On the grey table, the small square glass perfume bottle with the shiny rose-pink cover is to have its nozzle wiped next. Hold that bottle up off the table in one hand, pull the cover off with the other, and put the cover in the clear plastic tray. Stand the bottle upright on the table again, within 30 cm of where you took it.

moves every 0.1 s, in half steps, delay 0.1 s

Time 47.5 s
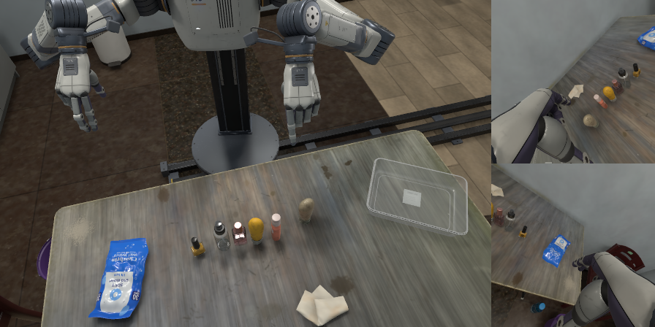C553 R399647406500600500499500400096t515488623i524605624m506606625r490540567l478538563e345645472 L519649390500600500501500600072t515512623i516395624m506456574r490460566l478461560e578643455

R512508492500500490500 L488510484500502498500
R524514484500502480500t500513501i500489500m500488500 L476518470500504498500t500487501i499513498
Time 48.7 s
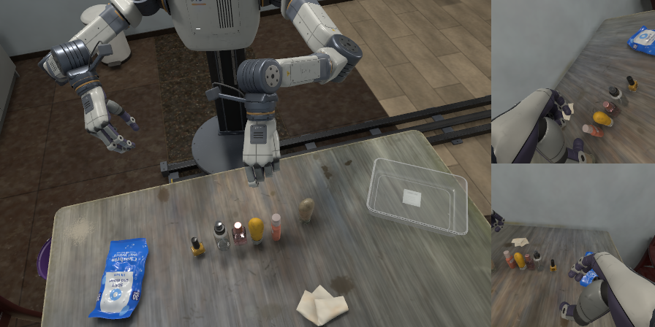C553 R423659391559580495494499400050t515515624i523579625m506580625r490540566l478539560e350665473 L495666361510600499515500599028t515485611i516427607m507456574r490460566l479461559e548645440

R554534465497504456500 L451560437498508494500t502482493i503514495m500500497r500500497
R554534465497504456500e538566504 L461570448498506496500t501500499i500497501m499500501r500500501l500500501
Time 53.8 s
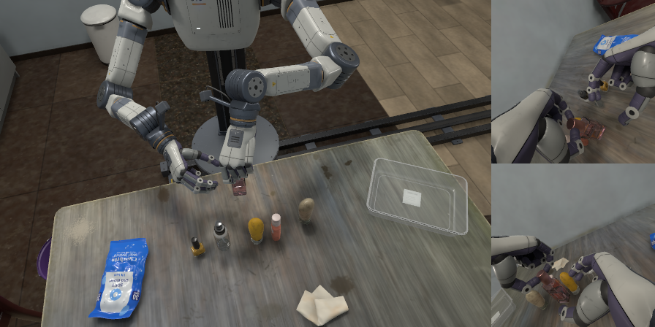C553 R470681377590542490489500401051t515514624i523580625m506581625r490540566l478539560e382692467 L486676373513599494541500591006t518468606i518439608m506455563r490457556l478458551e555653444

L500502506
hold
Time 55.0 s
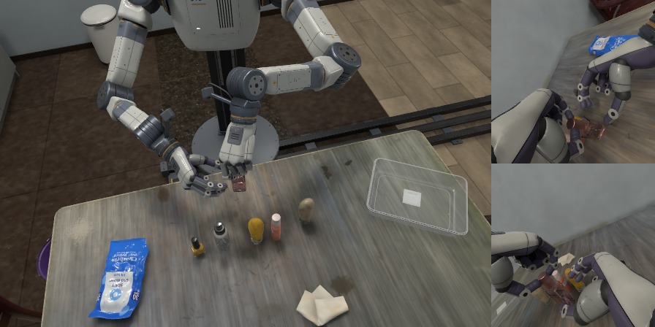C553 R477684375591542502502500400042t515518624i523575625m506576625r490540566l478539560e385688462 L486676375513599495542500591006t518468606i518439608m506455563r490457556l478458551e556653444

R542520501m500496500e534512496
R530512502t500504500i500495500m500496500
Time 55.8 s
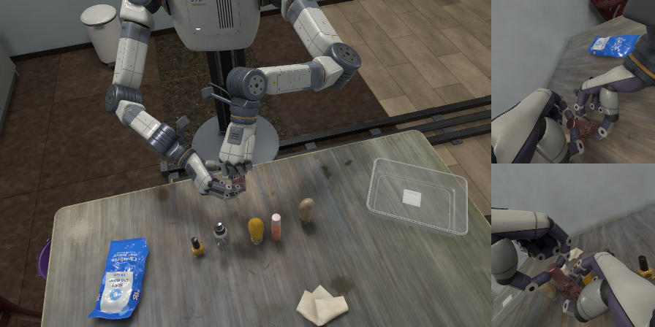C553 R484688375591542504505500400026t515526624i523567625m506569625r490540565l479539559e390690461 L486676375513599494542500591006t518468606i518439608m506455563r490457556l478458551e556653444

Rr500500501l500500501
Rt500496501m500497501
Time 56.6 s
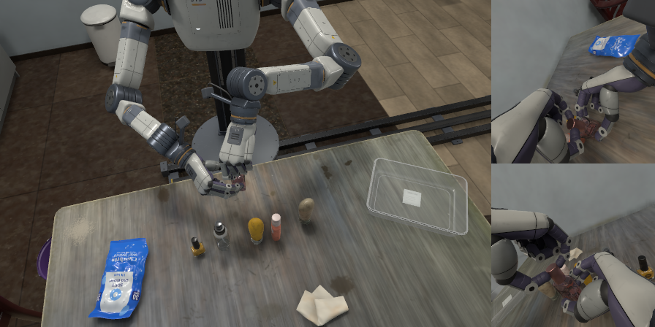C553 R484688375591542504505500400022t515525624i524564625m506560626r490540566l479539560e390690461 L486676375513599495542499591006t518468606i518439608m506455563r490457556l478458551e556653444

Rt501509498i500496499m500497498r500500498l500500498
Rt501516496i499493498m500494496r500500497
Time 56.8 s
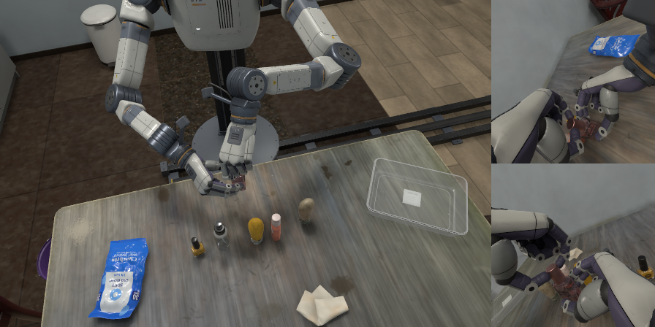C553 R484688375591542504505500400021t515525624i523563625m506559626r490540566l479539560e390690461 L486676375513599495542499591006t518468606i518439608m506455563r490457556l478458551e556653444

Rt501517496i499492498m499492496l501500497
Rt501515496i499494498m499491496r500500497l501501497
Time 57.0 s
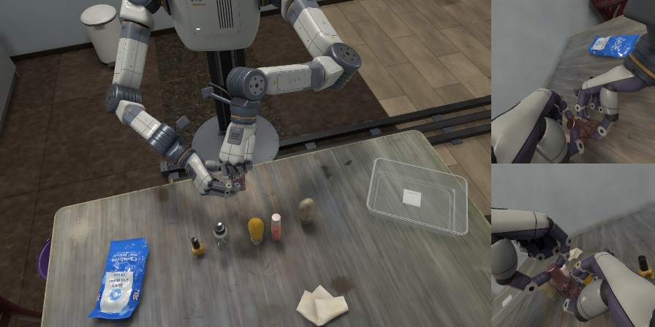C553 R484688375591542504505500400017t515528624i523561625m507559625r490540564l479539558e390690461 L486676375513599495542500591006t518468606i518439608m506455563r490457556l478458551e556653444

Rt501516496i499493498m499490496r500500497
Rr500500497l501500498
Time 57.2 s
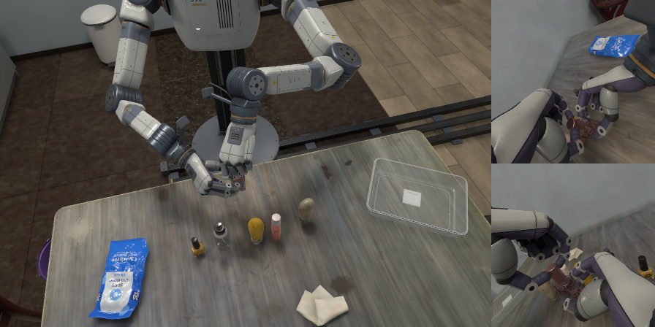C553 R484688375591542504505500400017t515528624i523560625m506559625r490540563l479540556e390690461 L486676375513599495542500591006t518468606i518439608m506455563r490457556l478458551e556653444

Rr500500497l500500498
hold
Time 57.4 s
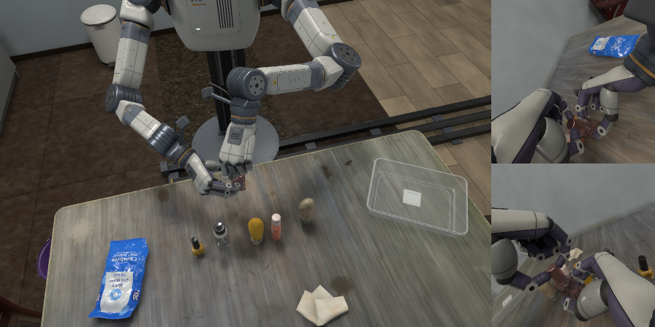C553 R484688375591542504505500400016t515528624i523560625m506559625r490540561l479540555e390690461 L486676375513599495542500591006t518468606i518439608m506455563r490457556l478458551e556653444

Rm500491496r500501497l500500498
Rt502524492i499490496m500487494l500501498 L500500500500498504500t500497499i501504498
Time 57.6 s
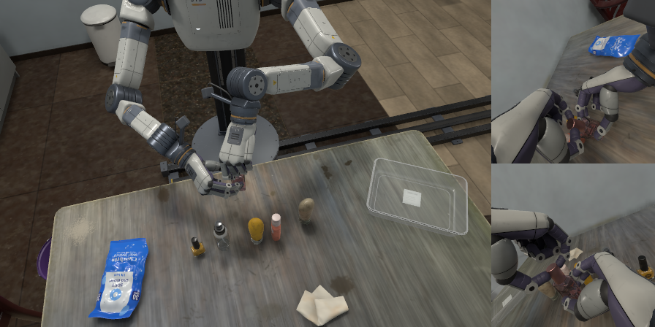C553 R484688375591542504505500400016t515528624i523560625m506559625r490540559l479540554e390690461 L486676375513599495542500591006t518468606i518439608m506455563r490457556l478458551e556653444

Rt503528490i498488496m499486493 L502500500502494508500t499500500i500501500
Rt503529489i498487495m499484492r499501498l500501498 L506500500504488514500t500502500i500498500e508502504
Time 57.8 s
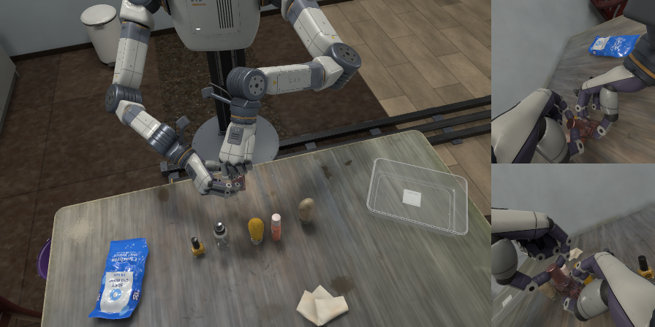C553 R484688375591542504505500400016t515528624i523560625m507559625r490541558l479540553e390690461 L486676375512599495542500591006t518468606i518439608m506455563r490457556l478458551e556654444

L510500498508482520500t500505500i500496500
Rr500501499l500501499 L512502498510478528500t500509501i499491499m500501503r500501502l500501501
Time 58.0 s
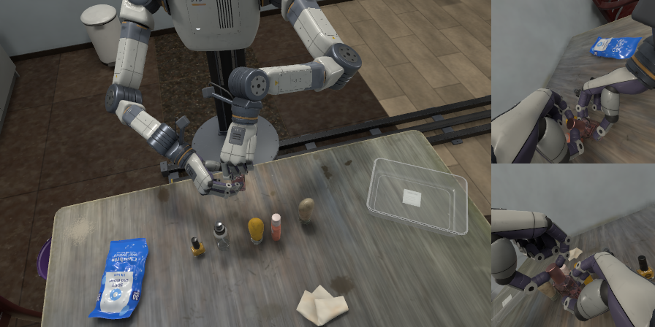C553 R484688375591542504505500400015t515529624i523560625m507559625r490541557l478541552e390690461 L486676375507600497538500593008t518470606i518437608m506455563r490457556l478458551e557654444

L512506500510476532500t499509501m500501506r500502506l501502505
Rr500502499 L510512500508474532500t499504500r500501504l500501503
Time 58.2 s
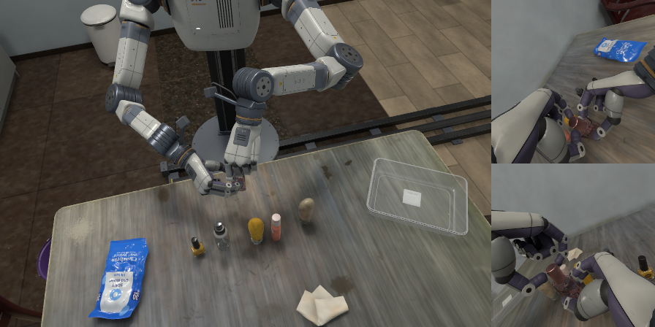C553 R484688375591542504505500400015t515529624i523559625m509559625r490541556l478541551e390690461 L487676375498600501531500595016t518475607i517432608m506456564r490457557l478459552e558656446

L506520502506474532500i500499500m500500506r500503504l501502504
L498524502504476528500m500500506r500501504l501502503
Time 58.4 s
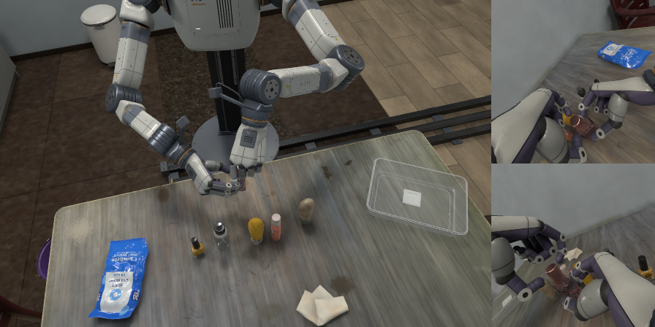C553 R484688375591542504505500400015t515529624i523559625m509559625r490542556l478542551e390690461 L488677375488599503523500597020t517478607i517429608m506457568r490458561l478460555e560659447

L492524502504482522500r500502504
L490520500502490514500t500499500m500500503r500500502l500500502
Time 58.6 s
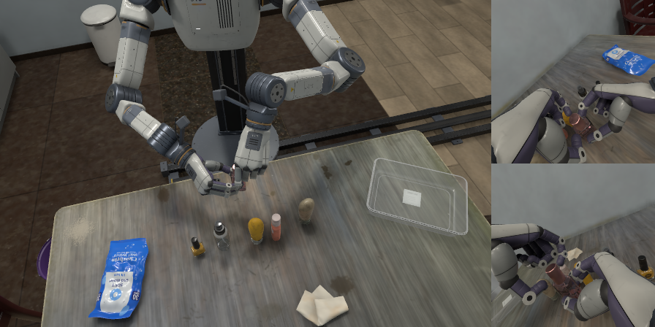C553 R484688375591542504505500400015t515529624i523559625m509559625r490543556l478542551e390690461 L487680375478598503515500599019t517477607i517429608m506457572r490460563l479462557e561662449

L490516500r500500502
L494510500l500500501
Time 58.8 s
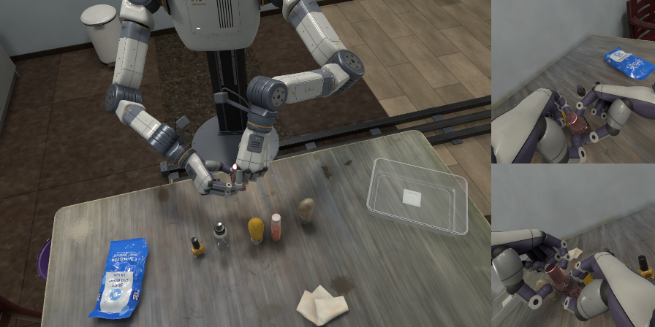C553 R484688375591542504505500400015t515529624i523559625m509559625r490543556l478542551e390690461 L486681375474597503512500599019t517477607i517429608m506457574r490460565l479462558e561664449

L496504502l500500502
hold
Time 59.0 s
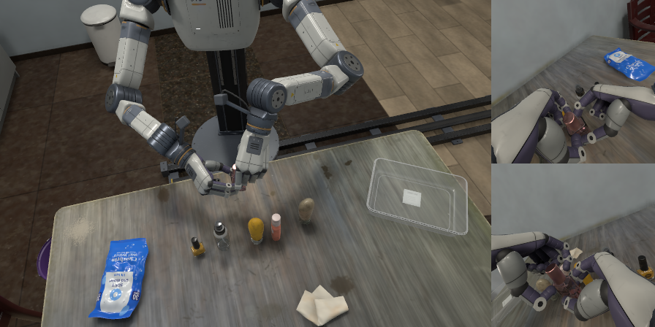C553 R484688375591542504505500400015t515529624i523559625m509559625r490543556l478542551e390690461 L485682375474596503512500599018t517477607i517429608m506457574r490460566l478461558e560664449

hold
hold
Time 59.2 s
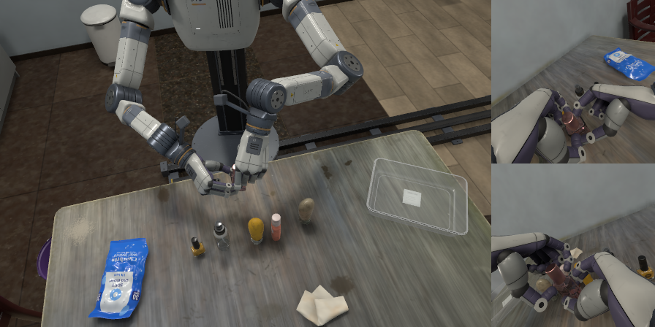C553 R484688375591542504505500400015t515529624i523559625m509559625r490543556l478542551e390690461 L485682375474596503512500599018t517477607i517429608m506457574r490460566l478461560e560664449

Lt500498500i500501500
L498500502t500497499i500503499m500500499l501499499
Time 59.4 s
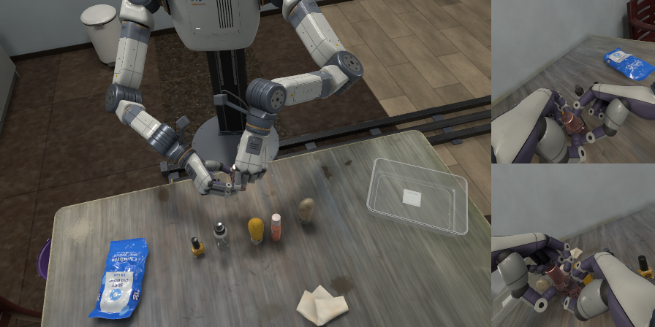C553 R484688375591542504505500400015t515529624i523559625m509559625r490543556l478542551e390690461 L485682375474597503512500599018t517476607i517430608m506457574r490460566l478461560e560664449

Lt500496500i500505500m500500501l501500500
Lt500496500i500505500
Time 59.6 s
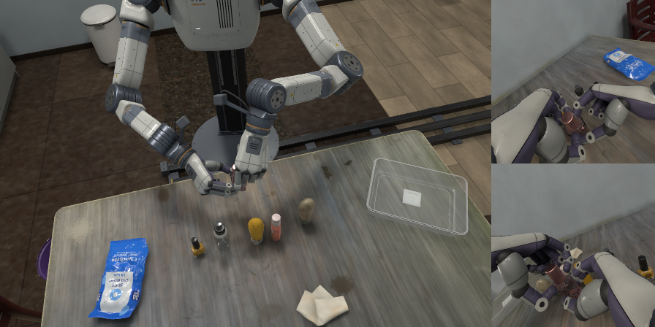C553 R484688375591542504505500400015t515529624i523559625m509559625r490543556l478542551e390690461 L485682375474596503512500599014t517474606i517432607m506457574r490460566l479461559e560664449

Li501504500m500500501
Li501505500
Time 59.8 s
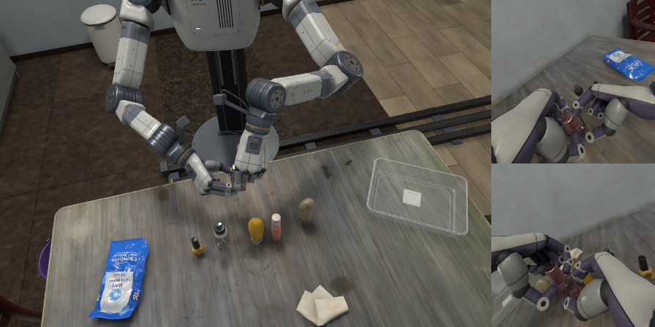C553 R484688375591542504505500400015t515529624i523559625m509559625r490543556l478542551e390690461 L485682376474597503512500599011t517472607i517435608m506457575r490460566l479461560e560664449

Lt501498500i501505500
Lt500503500i500505500
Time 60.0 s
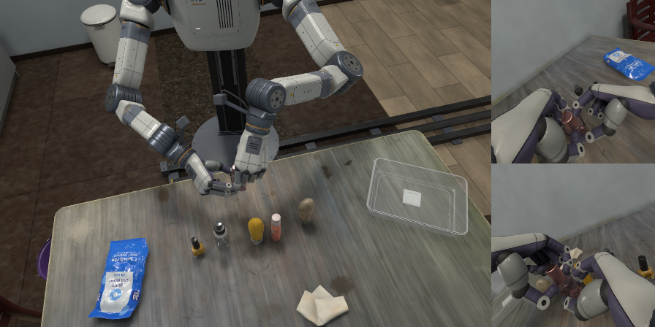C553 R484688375591542504505500400015t515529624i523559625m509559625r490543556l478542551e390690461 L485682376474597503513500599009t517471607i518438608m506457575r490460566l479461560e560664449

Lt500501500i500501500
Rt504529489i498488496m496483492 Lt500496498i500503498m500500498r500500499l500499499
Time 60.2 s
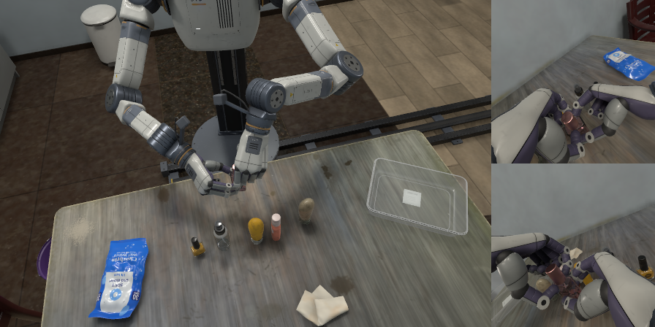C553 R484688375591542504505500400015t515529624i523559625m509559625r490543556l478542551e390690461 L485682375474597503512500599010t517473607i518439608m506457575r490460566l479461560e560664449

Lm500500497r500500498l500499498
Li501504498m500500497r500500497
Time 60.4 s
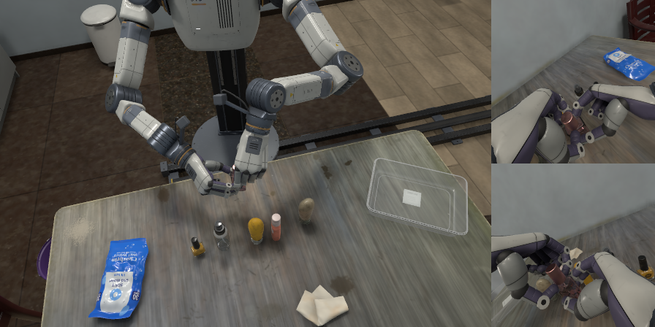C553 R484688375591542504505500400015t516528624i523560625m503558625r490543556l478542551e390690461 L485682375474597503512500599008t517471606i518438608m506457573r490460565l479461559e560664449

Rt504530488m502487494 L500496500t501496499i501506498m500500497l500500497
L500490500i501507497m500500497r500500497
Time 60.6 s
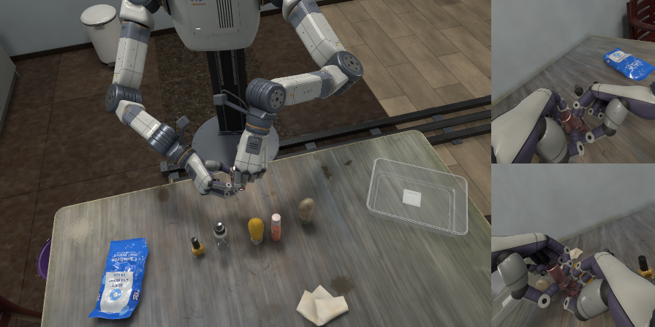C553 R484688375591542504505500400015t516528624i523560625m502557625r490543556l478542551e390690461 L485682375474597503512500599008t517470606i518438608m506457571r490460563l479460557e560664449

L500484500m500500497r500500497l501500498
L500480502t500496498m500500497r500500497l501499498
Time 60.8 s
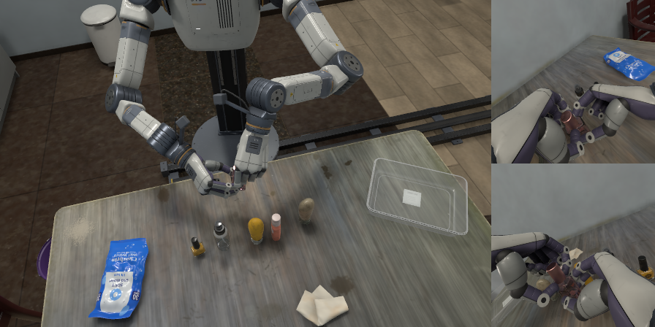C553 R484687375591542504505500400015t516528624i523560625m505558625r490543556l478542551e390690461 L485681375474597504512500599008t518470607i518438608m506457569r490460562l479460556e560664449

Rt502530488m500486493 L500474502t500495497i501508496m500500497r500500497l501499498
L500470500t500496498i501506497m500500497l500500498
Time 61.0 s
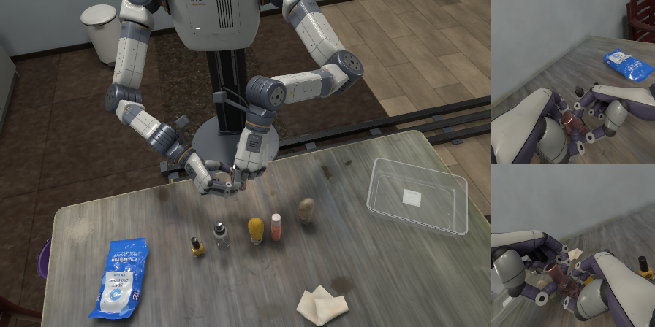C553 R484687375591542504505500400015t516528624i523559625m505558625r490543556l478542551e390690461 L485680376474597504512500599006t518469606i518439608m506457567r490460560l479460555e560663449

L498466500t500496498i501507497m500500497r500499497l500500498
L498464500t500495497i501508495m500500497l500500498
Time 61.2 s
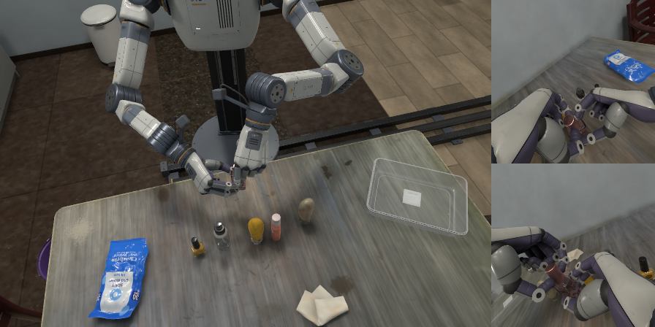C553 R484687375591541504505499400015t516528624i523559625m505558625r490543556l478542551e390690461 L485677376474597504512500599006t518469607i518439608m506457566r490460559l479460553e560662448

L500458500t500493497i502509495m500499498l500499498
L500454500t500493496i502510493r499499499
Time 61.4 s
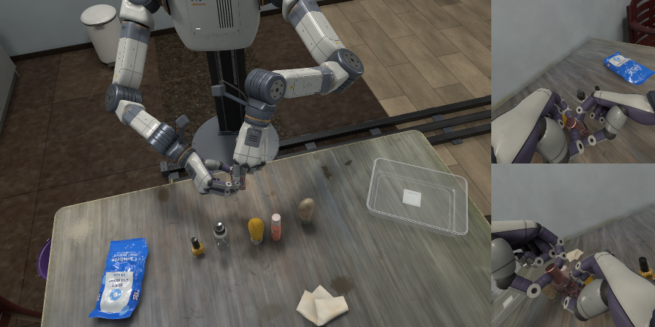C553 R484686375591541504505499400015t516528624i523559625m505558625r490543556l478542551e390690461 L485674376474597504512500599006t517469607i518439609m506456564r490459557l479460552e560660448

L500454500t501492496i503511493m500499499l500499499
Rt501530488 L500464502t502489495i503514492m500499499r500499499
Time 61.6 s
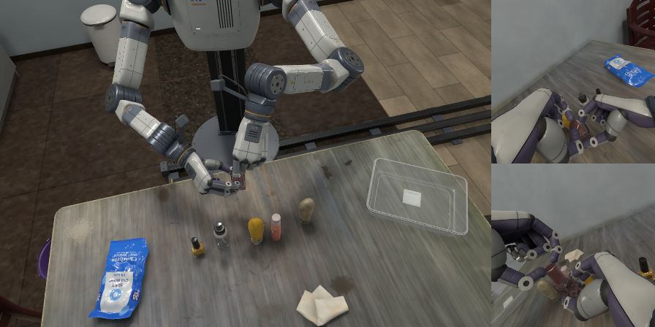C553 R484686375591541504505499400015t516528624i523559625m505558625r490543556l478542551e390690461 L485671376474597504512499599006t517468606i518439609m506456563r490459557l478459551e559659447

L502468500r500498499e502478494
Lt501488494
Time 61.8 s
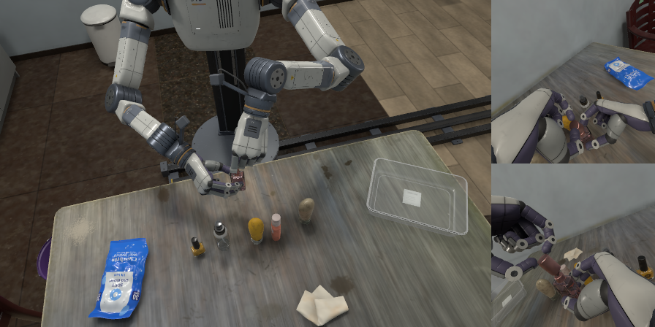C553 R484688375591542504505500400015t515529624i523560625m505558626r490543556l478542551e390690461 L485667376474596503513500599006t518469608i519440608m506455563r490458556l478459551e559657446

L502502500
hold
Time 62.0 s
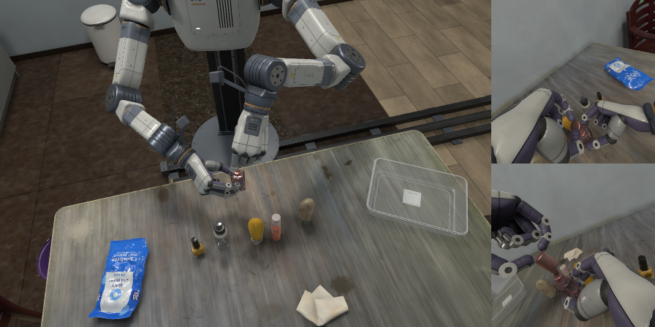C553 R484688375591542504505500400015t515529624i523560625m505558626r490543556l478542551e390690461 L485666376474596503513500599006t518469608i519441608m506455563r490457556l478459551e559656446

hold
R500502500 L500494500
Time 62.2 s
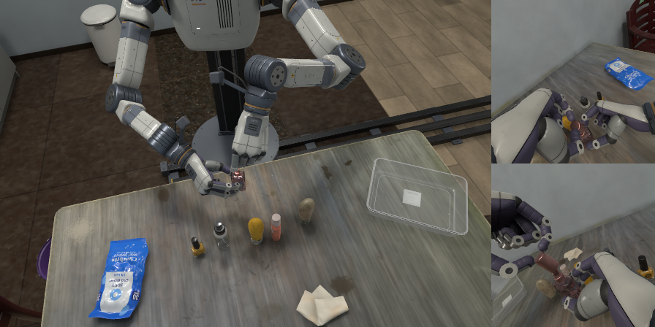C553 R484688375591542504505500400015t515529624i523560625m505558626r490543556l478542551e390690461 L485667376474596503512500599006t518469608i519441608m506455563r490457556l478459551e559656446

R500508500 L502486500
R500518500 L510478500500498500500
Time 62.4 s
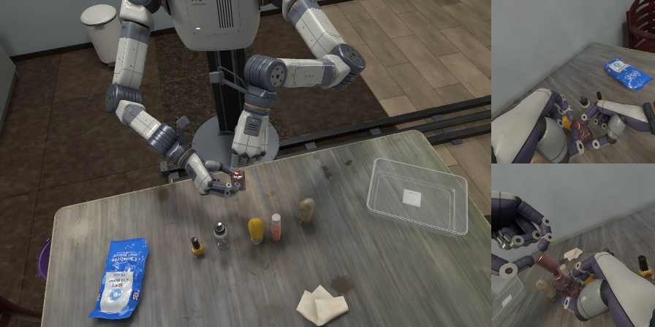C553 R484688375591542504505500400015t515529624i523560625m505558626r490543556l478542551e390690462 L485666376474596503513500599006t518469608i519441608m506455563r490457556l478459551e559655446

R498526500 L524478500502496498500
R498532500 L558486501502492498500
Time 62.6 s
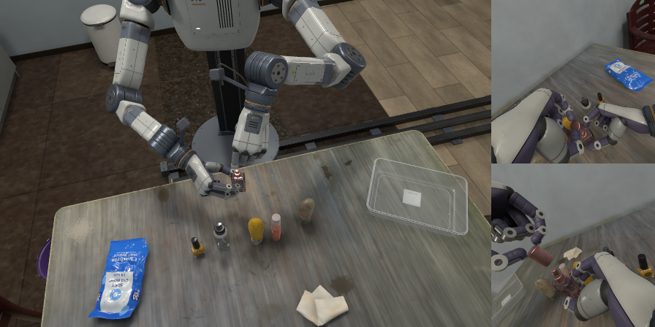C553 R484691375591542504505500400015t515529624i523560625m505558626r490543556l478542551e390691462 L487663376474597503511500599006t518469608i519441608m506455563r490457556l478459551e560654446

R500536500 L588498501504490496500
R502538500 L614506503506486496500
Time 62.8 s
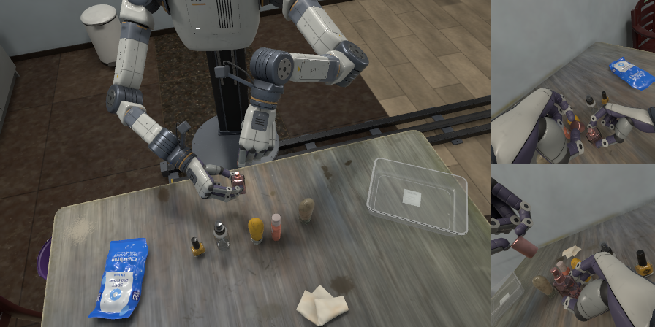C553 R484694375591542504505500400015t515529624i523560625m505558626r490543556l478542551e391691463 L494663375475597503508499600006t518469608i519441608m506455563r490457556l478459551e564654448

R502538500 L622508502506486496500
R500538500 L624508502506484496500
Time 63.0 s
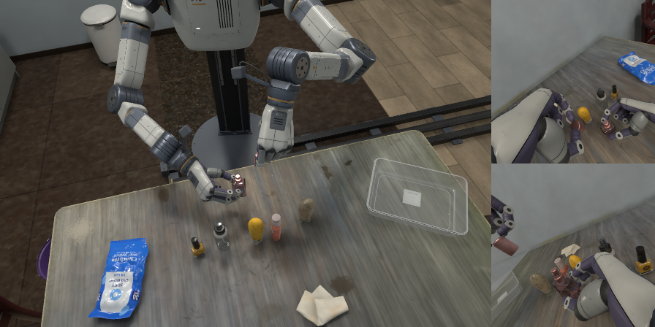C553 R484698375591542504505500400015t515529624i523560625m505558626r490543556l478542551e391692464 L505664376476597504503497600006t518469608i519441608m506455563r490457556l478459551e570654451

R500536500 L622508502506486496500t501486492i501512494e559492541
R500532500 L624508502508484494500e555490541
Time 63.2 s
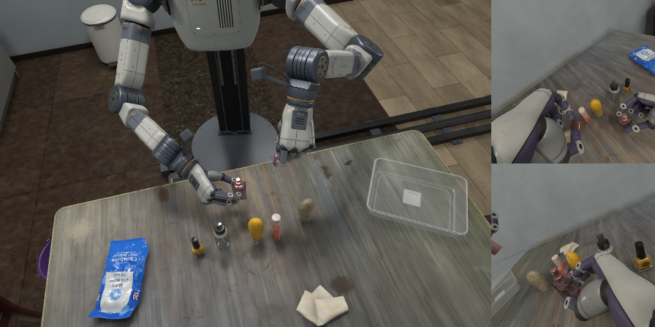C553 R484701375591542504505500400015t515529624i523560625m505558626r490543556l478542551e391693464 L517664376477597505499495600006t518469608i519441608m506455563r490457556l478459551e575654455

R500524500t501529489i498487495 L626508502506484494500e553490543
R500516500 L624506502506486496500e545492539
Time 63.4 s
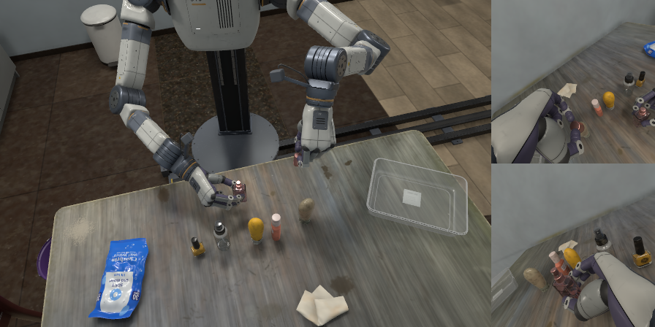C553 R484703375591542504505500400015t515529624i523560625m505558626r490543556l478542551e392694465 L529665376479598506493493600006t517469608i518441608m506455563r490457556l478459551e580653459

L624506500506486496500e542488539
R500504500 L622506500506486496500
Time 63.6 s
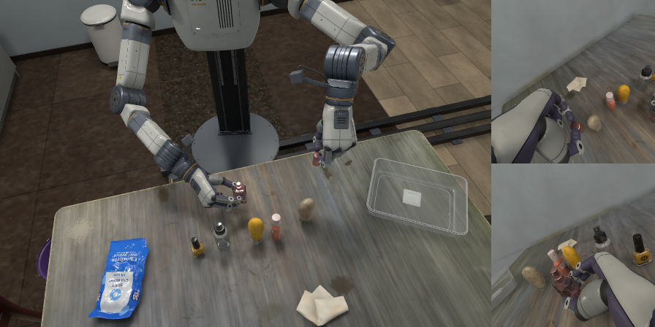C553 R484705375591542504505500400015t514529624i523560625m505559626r490543556l478542551e392694465 L540666376479598507489491599006t517469608i518441608m506455563r490457556l478459551e584652462

R500504500 L622508500506484494500
L624508502506484494500
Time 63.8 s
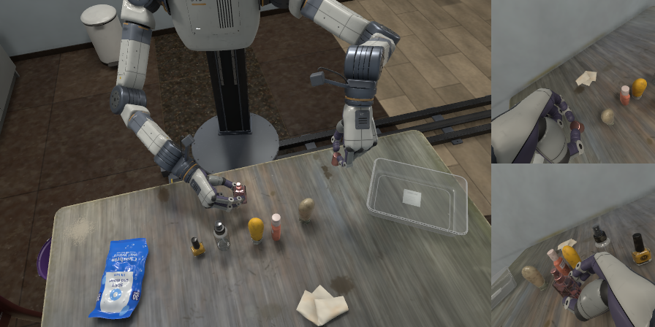C553 R484705375591542504505500400015t514529624i523560625m505559626r490543556l478542551e392694465 L551666375481598507484489598006t517469608i518441608m506455563r490457556l478459551e588651465

L624508502506484494500
L622508502506484496500
